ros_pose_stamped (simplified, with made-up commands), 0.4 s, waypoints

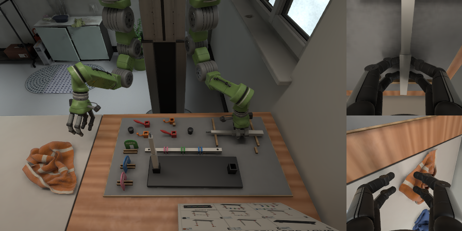R 500 -349 117, 43 -16 -89, 86 -21 46, 40, tips 18 -28 147, 18 28 147, -18 28 147, -18 -28 147. L 455 385 36, 0 22 -98, -100 1 0, 13, tips 19 16 145, 18 -14 144, -18 -14 144, -18 15 145. Base. Camera 999 80 786, -66 -2 -75, -2 100 -2
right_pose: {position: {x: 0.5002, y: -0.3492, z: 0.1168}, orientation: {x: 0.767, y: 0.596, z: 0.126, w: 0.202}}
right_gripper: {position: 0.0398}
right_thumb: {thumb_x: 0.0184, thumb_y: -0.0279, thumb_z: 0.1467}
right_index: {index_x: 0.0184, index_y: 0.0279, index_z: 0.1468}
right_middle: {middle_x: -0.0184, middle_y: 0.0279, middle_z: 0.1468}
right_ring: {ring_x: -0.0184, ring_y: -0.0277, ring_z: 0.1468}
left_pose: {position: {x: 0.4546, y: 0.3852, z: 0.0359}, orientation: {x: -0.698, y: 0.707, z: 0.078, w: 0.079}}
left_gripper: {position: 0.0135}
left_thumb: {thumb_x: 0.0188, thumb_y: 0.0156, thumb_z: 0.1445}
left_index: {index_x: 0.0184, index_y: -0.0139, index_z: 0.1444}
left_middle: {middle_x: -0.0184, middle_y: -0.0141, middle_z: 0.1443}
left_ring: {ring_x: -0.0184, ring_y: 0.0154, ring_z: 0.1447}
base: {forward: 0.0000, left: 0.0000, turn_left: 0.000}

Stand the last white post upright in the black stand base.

right_pose: {position: {x: 0.5001, y: -0.3494, z: 0.1167}, orientation: {x: 0.767, y: 0.595, z: 0.126, w: 0.203}}
right_gripper: {position: 0.0399}
right_index: {index_x: 0.0184, index_y: 0.0276, index_z: 0.1472}
right_middle: {middle_x: -0.0184, middle_y: 0.0276, middle_z: 0.1472}
right_ring: {ring_x: -0.0184, ring_y: -0.0275, ring_z: 0.1472}
left_pose: {position: {x: 0.4547, y: 0.3848, z: 0.0557}, orientation: {x: -0.698, y: 0.707, z: 0.078, w: 0.080}}
left_gripper: {position: 0.0000}
left_thumb: {thumb_x: 0.0187, thumb_y: -0.0130, thumb_z: 0.1290}
left_index: {index_x: 0.0184, index_y: 0.0262, index_z: 0.1178}
left_middle: {middle_x: -0.0184, middle_y: 0.0258, middle_z: 0.1177}
left_ring: {ring_x: -0.0184, ring_y: -0.0257, ring_z: 0.1172}
base: {forward: 0.0001, left: 0.0000, turn_left: 0.000}
